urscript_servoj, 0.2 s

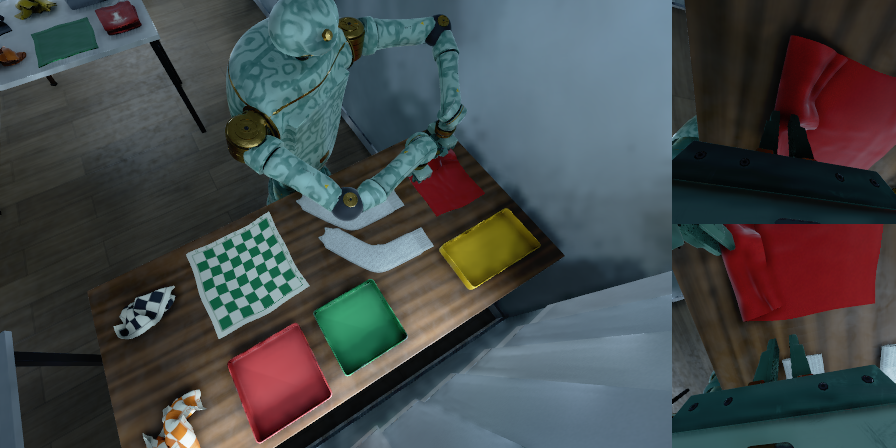R joints 85 1 -86 81 -134 94 -12, 470 109 86, 1 22 -97, 89 -44 -9, 16. L joints 98 54 -108 106 106 -84 -38, 482 276 47, 1 0 -100, 90 -43 1, 13. Torso joints 257. Base. Camera 587 -554 1005, -24 35 -91, 83 56 0
servoj([1.4796, 0.0124, -1.4925, 1.4220, -2.3300, 1.6469, -0.2078]) # right
rq_move(218) # right
servoj([1.7045, 0.9395, -1.8782, 1.8436, 1.8486, -1.4586, -0.6636]) # left
rq_move(224) # left
set_torso([0.257])
set_base([0.000, 0.000, 0.0000])

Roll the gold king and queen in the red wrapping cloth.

servoj([1.4801, 0.0122, -1.4925, 1.4211, -2.3298, 1.6470, -0.2084]) # right
servoj([1.7021, 0.9667, -1.8830, 1.8760, 1.8379, -1.4586, -0.6565]) # left
set_base([0.000, 0.000, 0.0005])
